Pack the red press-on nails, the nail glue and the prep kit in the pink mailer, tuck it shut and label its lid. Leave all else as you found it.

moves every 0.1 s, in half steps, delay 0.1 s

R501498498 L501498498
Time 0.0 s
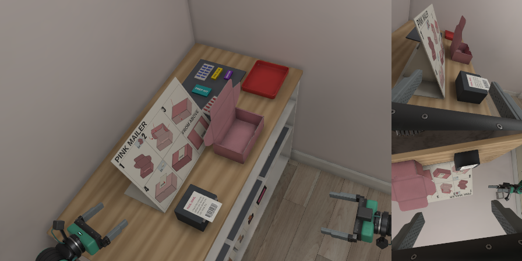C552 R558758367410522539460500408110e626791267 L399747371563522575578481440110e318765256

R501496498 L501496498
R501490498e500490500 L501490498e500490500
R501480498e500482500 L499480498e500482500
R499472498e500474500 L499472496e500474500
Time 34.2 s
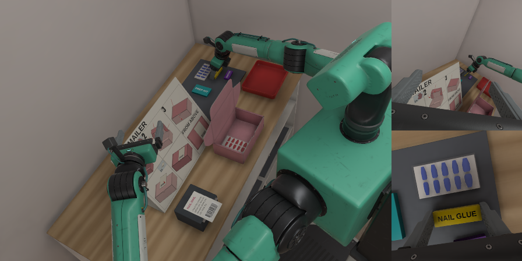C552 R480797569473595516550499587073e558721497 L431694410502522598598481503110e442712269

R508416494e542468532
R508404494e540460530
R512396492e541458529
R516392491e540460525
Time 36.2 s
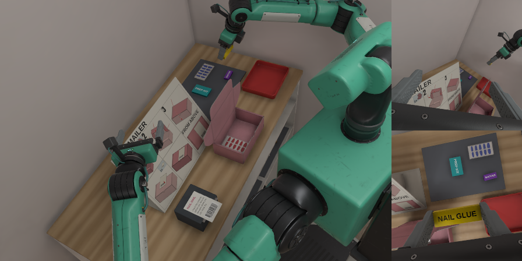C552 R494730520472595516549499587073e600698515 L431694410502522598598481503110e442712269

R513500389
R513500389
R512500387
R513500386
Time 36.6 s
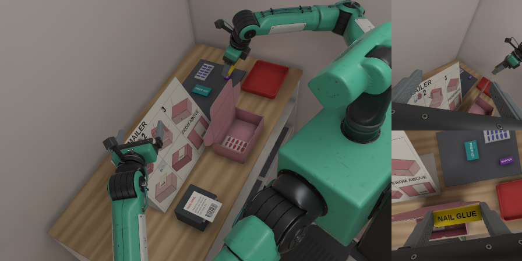C552 R497729497472595516549500587073e599700515 L431693410502522598598481503110e441712269

R512502390e466500496
R511510400
R509520412
R504538432
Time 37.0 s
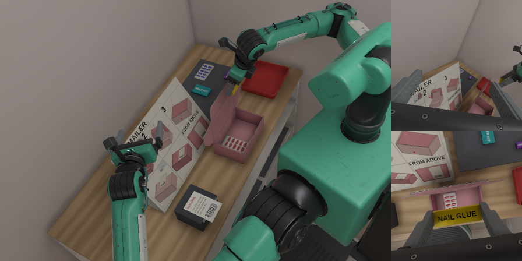C552 R499732473472595516549500587073e590701514 L431693410502522598598481503110e441712269

R499556453
R494578476
R491594495500498500500
R489604503
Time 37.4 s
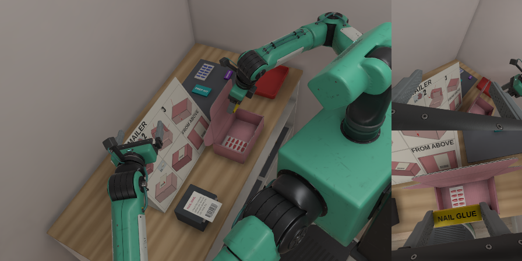C552 R498745467472595515549500587073e588707512 L431693410502522598598481503110e441712269

R489600506e508548488
R493562505e504526493
R499520501
hold
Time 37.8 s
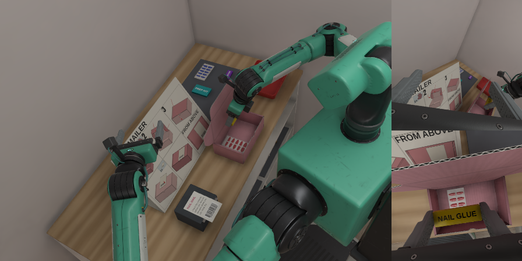C552 R496761468472595515548500588073e589717510 L431693410502522598598481503110e441712269

hold
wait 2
R504498501
R504498501
hold
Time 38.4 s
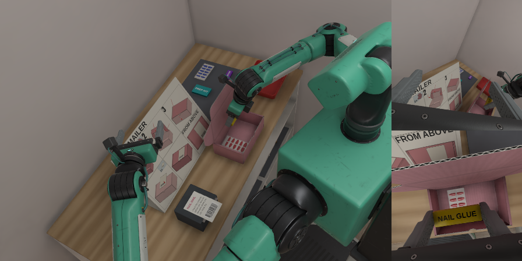C552 R496761468472595515548500588073e589717510 L431693410502522598598481503110e441712269

hold
R496534504
R489572509
R486590509
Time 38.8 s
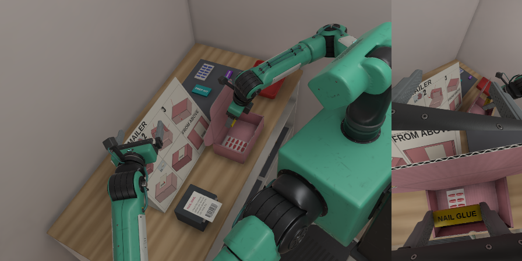C552 R495766468472595515548500588073e589718510 L431693410502522598598481503110e441712269

R486588509e499536486
R492582506e499532486
R496578504e499534486
R497572503e499532486
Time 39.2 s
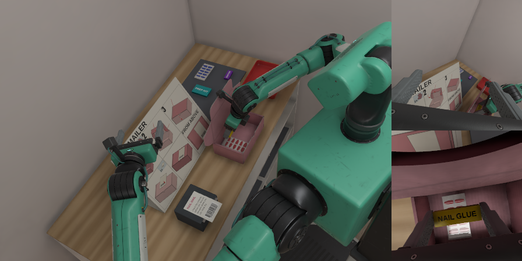C552 R492785470472595515548500588073e589726506 L431693410502522598598481503110e441712269

R497564503
R499548501
R501532501500502500510
R503514500
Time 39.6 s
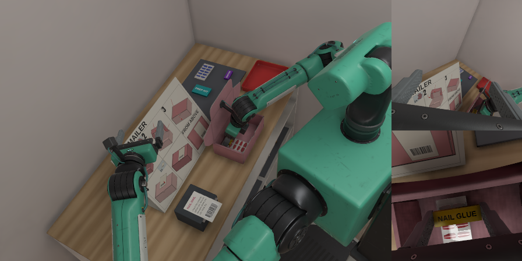C552 R491797470472595515548500588074e589732504 L431693410502522598598481503110e441712269

R503504500
hold
hold
hold
R504466498
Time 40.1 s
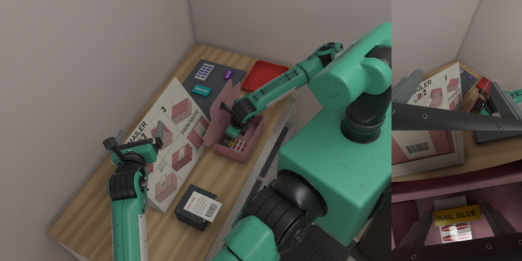C552 R491799470472595515549500587083e589733503 L431693410502522598598481503110e441712269

R508432497
R508416497e500462518
R510420495e498462517
R510410495e498460517
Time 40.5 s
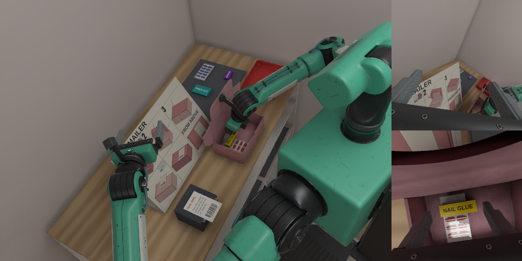C552 R492786470472595515549500587083e589729505 L431693410502522598598481503110e441712269

R511400494e497456519
R512392495500498500500e495452517
R514388494e494452516
R515388492e494450516
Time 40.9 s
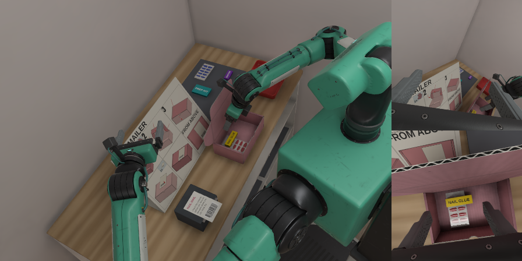C552 R494764469472595515548500588083e589719509 L431693410502522598598481503110e441712269

R514392494e488446513
R510396501e489446512
R506406508e492452509
R500420524e502458510
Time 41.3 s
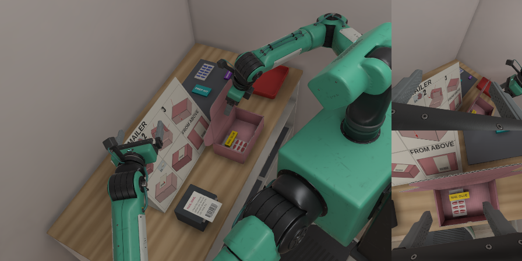C552 R496742468472595515548500588083e587708512 L431693410502522598598481503110e441712269

R493436542500498500497
R485456562
R475472579
R470486594
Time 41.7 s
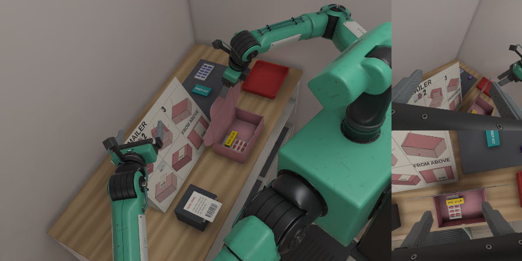C552 R493730478472595515547500588080e588700514 L431693410502522598598481503110e441712269

R466494601500500503497
R464498604
R462498606
R464498604501498501500e483488498
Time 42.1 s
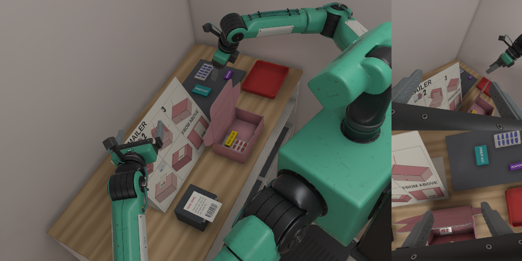C552 R485729500472595514547501588077e589700514 L431693410502522598598481503110e441712269

R464498604501498501497
R464500601
R463504599
R469516590
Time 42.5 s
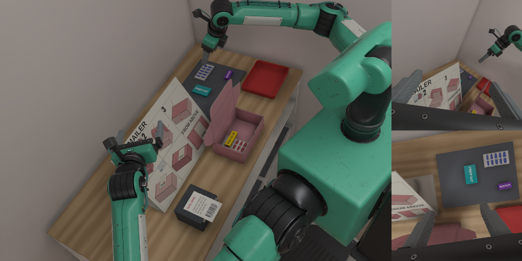C552 R477730521472595514546501589074e585698513 L431693410502522598598481503110e442712269

R475528577
R481546558
R484562545501498501497
R492580527503498500497e484530491
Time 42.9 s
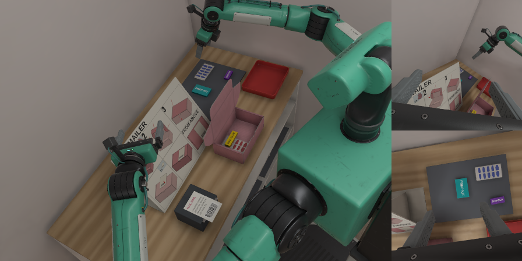C552 R471739537471595513545501589071e577701511 L431693410502522598598481503110e442712269

R497594516e492536491
R500602506e497546489
R504606501e498550487
R504610498e495554485
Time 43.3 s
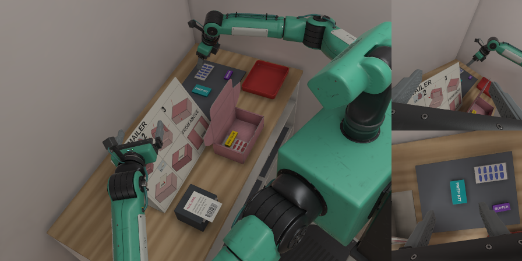C552 R470757539472595514545500589071e576707509 L431693410502522598598481503110e442712269

R501608499e492550482
R495602503e479544479
R486598506e466540472
R479590511
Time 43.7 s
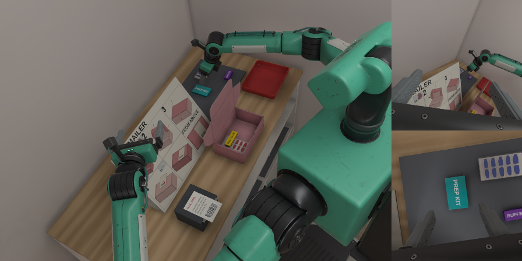C552 R468783540471595514545500589071e573719505 L431693410502522598598481503110e442712269

R475578513
R485548508
R496516502
hold
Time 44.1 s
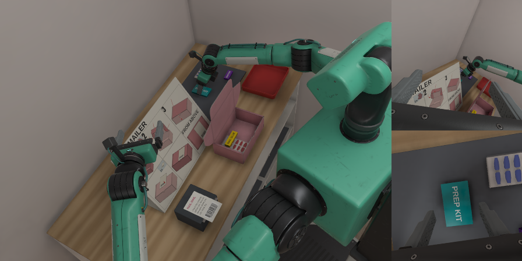C552 R464794542472595514545500589071e566723500 L431694410502522598598481503110e442712269

hold
hold
hold
hold
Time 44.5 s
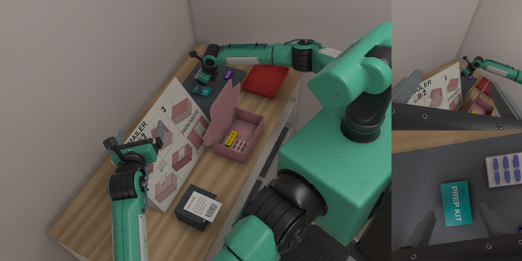C552 R465794542471595514545500589071e566723500 L431693410502522598598481503110e442712269

R501496499
hold
R501498499
hold
hold
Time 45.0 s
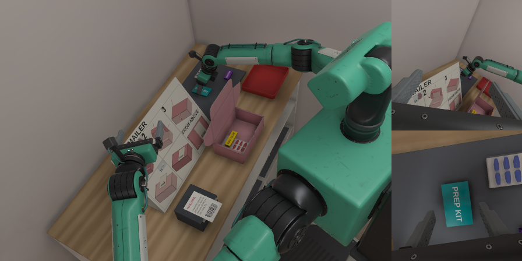C552 R464794542471595514545500589071e565723499 L431693410502522598598481503110e442712269

R496514504500504500500
R489530509500508500497
R490534505
R497524503501502501497
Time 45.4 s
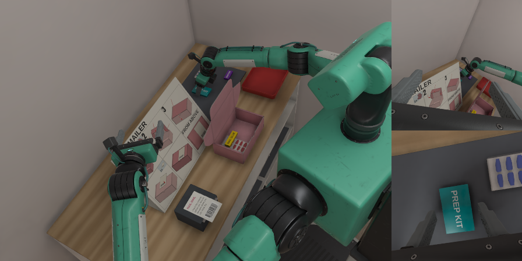C552 R462798543472595515548500588068e562724497 L431693410502522598598481503110e442712269

hold
R506500500500500500497
hold
R501498499500500500497
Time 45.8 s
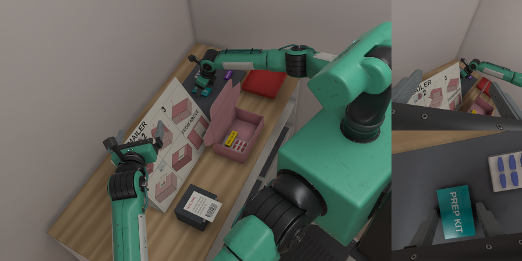C552 R462800543472595515548500588062e560725495 L431693410502522598598481503110e441712269

hold
R501498499499500501497
R503498500
R504498498500500500497
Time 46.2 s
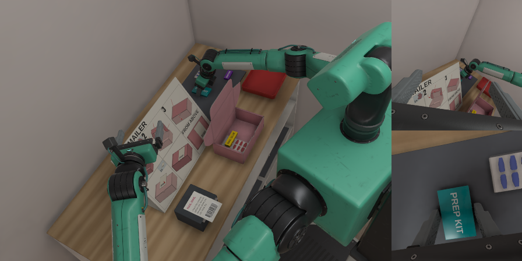C552 R462801543472595515548501588056e559725495 L431693410502522598598481503110e442712269

hold
R503498500501500501497
R503498500
R503498500500500500497
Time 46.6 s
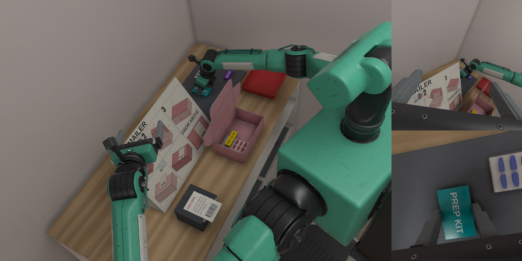C552 R462801543471595516548500588050e560726495 L431693410502522598598481503110e442712269

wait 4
R504498498
hold
hold
R504498498
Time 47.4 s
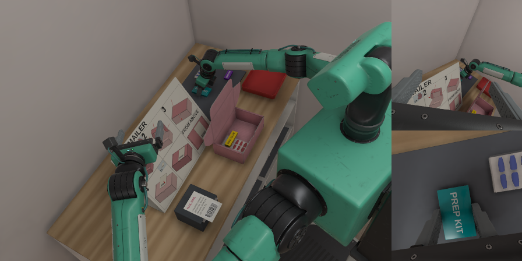C552 R462801543472595515548500588049e560726495 L431693410502522598598481503110e442712269

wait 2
R504466498
R504434498
R504418501e518462524
R507420498
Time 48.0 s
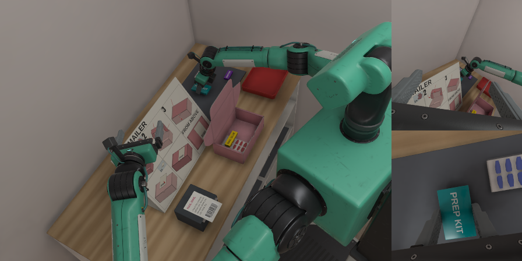C552 R462794543472595516548500588049e562723498 L431694410502522598598481503110e441712269

R508410497
R511402494
R514396494
R517392493
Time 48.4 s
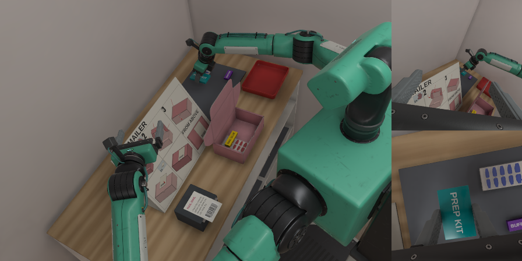C552 R463776542472595516548500588049e567715503 L431693410502522598598481503110e442712269

R516392491e515454519
R516394491e515452516
R518398489e514452515
R522402485
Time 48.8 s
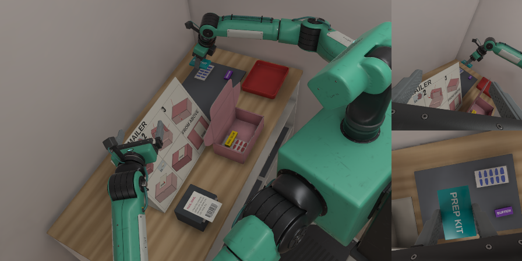C552 R466754541472595516548500588049e572706508 L431693410502522598598481503110e442712269

R528416477
R533428465
R540446452
R546458442
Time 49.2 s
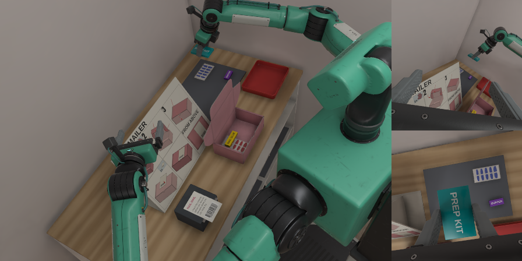C552 R471736536472595516548500588049e578699511 L431693410502522598598481503110e442712269

R553474432e550494513
R559486421
R563496417
R563500414
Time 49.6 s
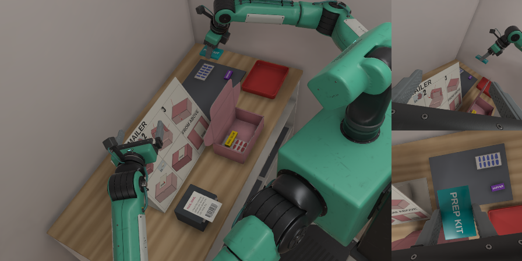C552 R484730520472595516548500588049e592698515 L431693410502522598598481503110e441712269

R564502413
R567502410
R567500410e538502502
R564502410e536500502
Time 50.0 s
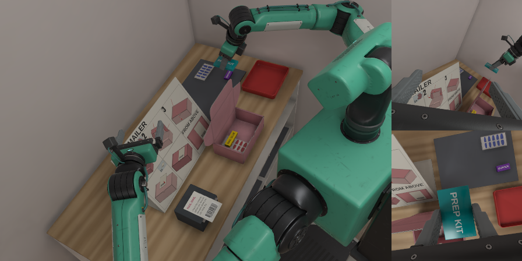C552 R497730502471594516548500588049e602700515 L431693410502522598598481503110e441712269

R563504411e528500501
R561508413
R552518426
R543532439
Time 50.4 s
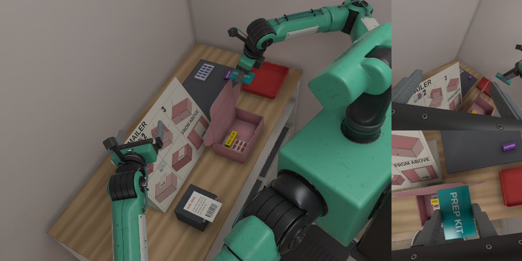C552 R508730486471594516548500588049e606700516 L431693410502522598598481503110e441712269

R527552457
R513570474
R501586490
R493598502
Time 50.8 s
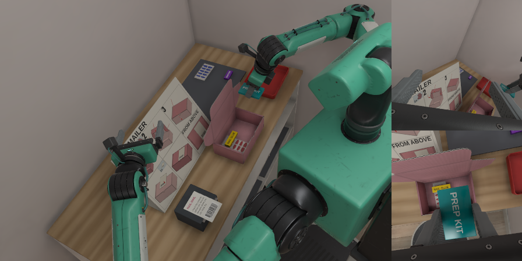C552 R514740477472595516548500587049e608706515 L431693410502522598598481503110e441712269

R489604506
R489596506e506540490
R495562503
hold
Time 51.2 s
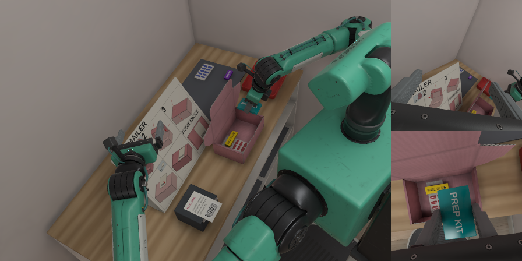C552 R512762477472595515548500588049e610716512 L431693410502522598598481503110e441712269

hold
R503496500
hold
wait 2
R501498501
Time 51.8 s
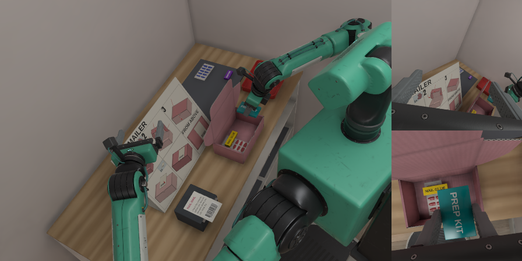C552 R512764478472595515548500588049e610717512 L431693410502522598598481503110e441712269

hold
hold
hold
R497536503
R489572506
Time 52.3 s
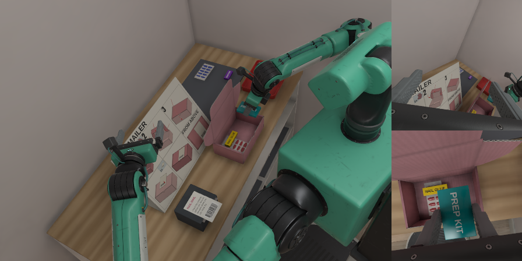C552 R511765478472595516548500588049e610716512 L431693410502522598598481503110e441712269

R485590508
R486588506
R490584505e495532488
R493580505
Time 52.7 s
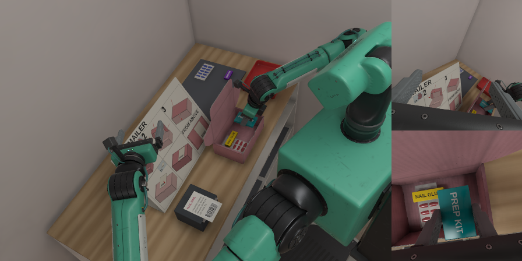C552 R508784479472595515548500588049e609725509 L431693410502522598598481503110e441712269

R496572504500498500500
R499566501
R500550500
R500532500500500503509
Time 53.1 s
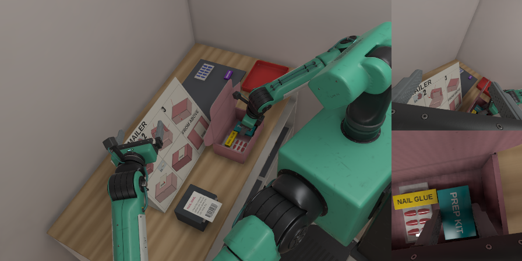C552 R507800480472595515547500588049e608732506 L431693410502522598598481503110e441712269

R503514500
R503502500
hold
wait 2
R504484498 L506502505495504503497
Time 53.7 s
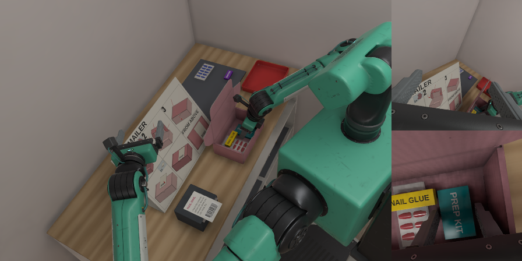C552 R507802480471595515547501588058e608733505 L431693410502522598598481503110e441712269

R504468498 L508504509490506505500
R504460498 L509506511488506508500
R506462500e496480510 L509508511486508506500e481432507
R507462498 L508508509486508506496e481458515
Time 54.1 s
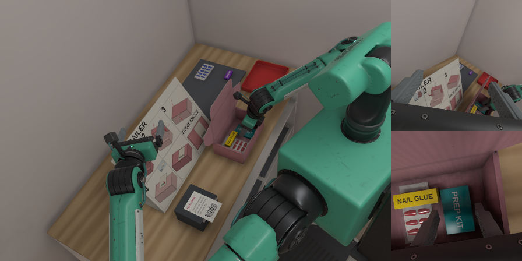C552 R507797480471595515547501588058e609731506 L432695412504528596599484500107e439703270

R506454500 L506508511485508508500e478512534
R505446497 L509510514482510508500e472560556
R505442497 L511514518479512508497e469572568
R506430500496498499500 L513516522475514513500e465560581
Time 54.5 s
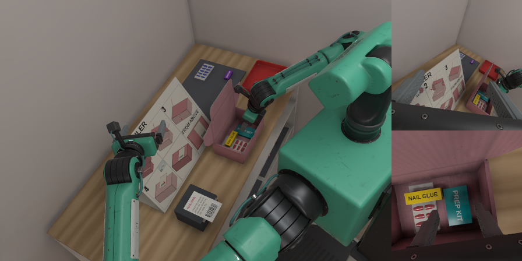C552 R508788480471595515547501588058e609726508 L433697415509539592599489495103e434703276

R504414504490494499495 L514518526471516514497
R505408510479486500500 L516518527470516516500
R504406514470482500494 L516518527467518516497
R504404517467480501500 L514518526467518516500
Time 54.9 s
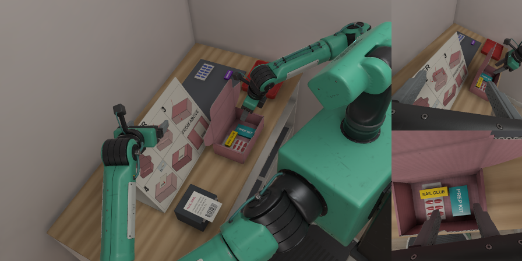C552 R508769481471596503541510590051e613716512 L435702421514560579599497484094e425713298

R502404515467480501497 L513518525468516515496
R502402515466480499500 L511520523470516516500
R502402515466480499497 L511518523470518516497
R505402515466480499500 L510518522468518515500
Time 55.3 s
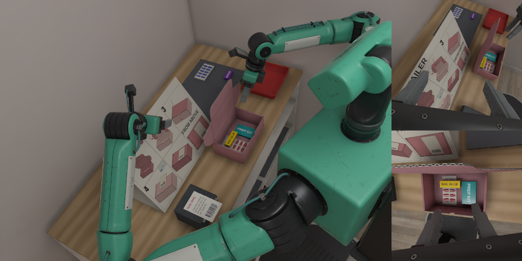C552 R509751484473594479530529591048e615710513 L437706426516576563596502473090e421713313

R505402515466478499497 L511518523468518515497
R504412517467478501500e476480506 L510518522470516516500
R501422517467480501496e472484505 L510516522468516517496
R503442518466480499500 L510516522467518516500e495462578
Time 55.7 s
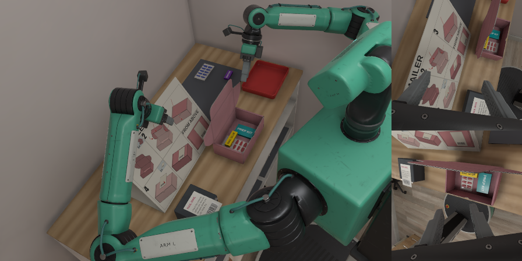C552 R509731488478586453517551585042e612706515 L439710431514590542591505460084e418710330

R504460520467480501500 L511516521468518515497e494440564
R501480520484478509500 L510514519470518516500e495432551
R501494517501476520500 L509514516470518516497e499434552
R501504514510474525500 L512514513468518515500e503430556
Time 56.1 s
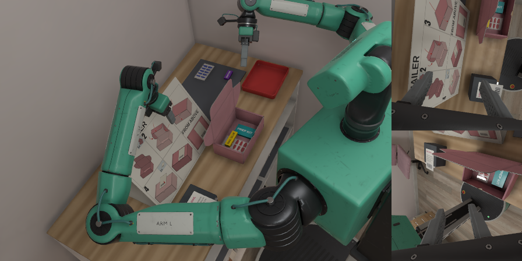C552 R509722493485574434500567574038e606706515 L440714436506599515584503445074e416695347

R500510516513476528500 L511514512468516515496e508434558
R497514516512476529500 L509514514470516516500e514434560
R497518519512476529500 L512514513470518516497e518432561
R498526517511476526500 L512514511471518514500e522434560
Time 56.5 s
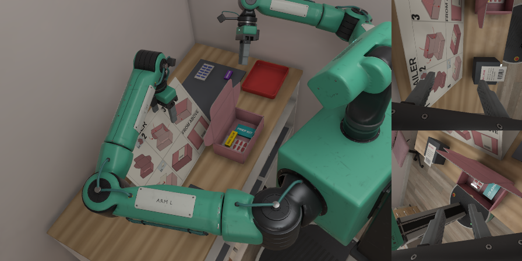C552 R508724496483575436476559577038e607707514 L442717439497600494577498436070e418684356

R498526517513474528500 L512514511471516514494e526438561
R495530517513474528500 L524526518e526450552
R497534519512476529500 L538538526500496500492e521462537
R495538517510476528500 L551552527514484494500e508496518
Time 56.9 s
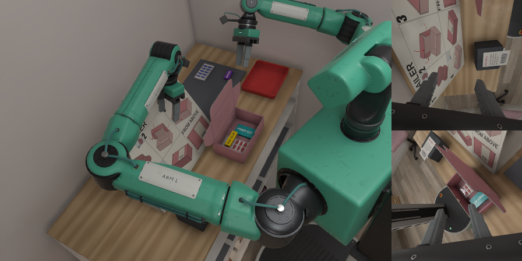C552 R508730501479576439451546574038e607711513 L445722442487596477570492429061e422671367

R495540517511476526500 L564560525525478490493
R494538516513476528500 L570566517529476486500
R495538517512476529500 L571566510529476486493
R497536519513476528500 L575566505529474486500
